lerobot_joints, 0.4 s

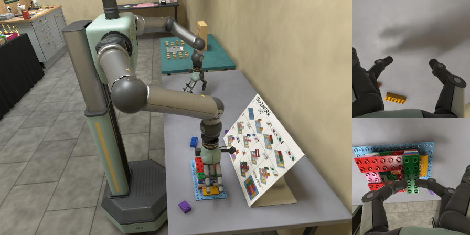R joints 96 79 -120 103 -66 -4 -157, 413 -489 841, 0 0 -100, -1 -100 0, 13, tips 0 -16 129, 23 102 129, 0 15 131, -23 100 132. L joints 77 49 -99 103 -74 -13 -13, 476 259 820, 0 1 -100, 92 40 0, 76, tips 0 48 145, 23 -102 129, 0 -46 146, -23 -101 131. Torso joints 760. Base. Camera 273 -1119 1558, 3 82 -57, 100 -7 -6
{"right_j1.pos": 95.9, "right_j2.pos": 78.6, "right_j3.pos": -120.0, "right_j4.pos": 102.8, "right_j5.pos": -66.0, "right_j6.pos": -4.5, "right_j7.pos": -156.7, "right_grip.pos": 11, "right_thumb_x.pos": 0.0, "right_thumb_y.pos": -16.4, "right_thumb_z.pos": 128.9, "right_index_x.pos": 23.0, "right_index_y.pos": 102.3, "right_index_z.pos": 129.4, "right_middle_x.pos": 0.0, "right_middle_y.pos": 14.7, "right_middle_z.pos": 130.6, "right_ring_x.pos": -23.0, "right_ring_y.pos": 100.0, "right_ring_z.pos": 131.5, "left_j1.pos": 77.4, "left_j2.pos": 48.7, "left_j3.pos": -99.2, "left_j4.pos": 103.5, "left_j5.pos": -73.8, "left_j6.pos": -12.9, "left_j7.pos": -13.0, "left_grip.pos": 60, "left_thumb_x.pos": 0.0, "left_thumb_y.pos": 47.6, "left_thumb_z.pos": 144.5, "left_index_x.pos": 23.0, "left_index_y.pos": -102.3, "left_index_z.pos": 129.2, "left_middle_x.pos": 0.0, "left_middle_y.pos": -46.3, "left_middle_z.pos": 146.2, "left_ring_x.pos": -23.0, "left_ring_y.pos": -100.5, "left_ring_z.pos": 131.1, "t1.pos": 759.5, "forward.pos": 0.0, "left.pos": 0.0, "turn_left.pos": 0.0}

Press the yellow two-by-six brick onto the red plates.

{"right_j1.pos": 98.2, "right_j2.pos": 79.9, "right_j3.pos": -118.0, "right_j4.pos": 104.2, "right_j5.pos": -70.3, "right_j6.pos": -3.7, "right_j7.pos": -153.9, "right_grip.pos": 11, "right_thumb_x.pos": 0.0, "right_thumb_y.pos": -16.8, "right_thumb_z.pos": 129.2, "right_index_x.pos": 23.0, "right_index_y.pos": 102.3, "right_index_z.pos": 129.5, "right_middle_x.pos": 0.0, "right_middle_y.pos": 15.0, "right_middle_z.pos": 130.7, "right_ring_x.pos": -23.0, "right_ring_y.pos": 103.1, "right_ring_z.pos": 128.5, "left_j1.pos": 77.4, "left_j2.pos": 48.7, "left_j3.pos": -99.2, "left_j4.pos": 103.5, "left_j5.pos": -73.8, "left_j6.pos": -12.9, "left_j7.pos": -13.0, "left_grip.pos": 60, "left_thumb_x.pos": 0.0, "left_thumb_y.pos": 47.8, "left_thumb_z.pos": 144.5, "left_index_x.pos": 23.0, "left_index_y.pos": -101.8, "left_index_z.pos": 129.8, "left_middle_x.pos": 0.0, "left_middle_y.pos": -46.7, "left_middle_z.pos": 146.2, "left_ring_x.pos": -23.0, "left_ring_y.pos": -103.6, "left_ring_z.pos": 128.0, "t1.pos": 759.6, "forward.pos": 0.1, "left.pos": -0.2, "turn_left.pos": 0.0}
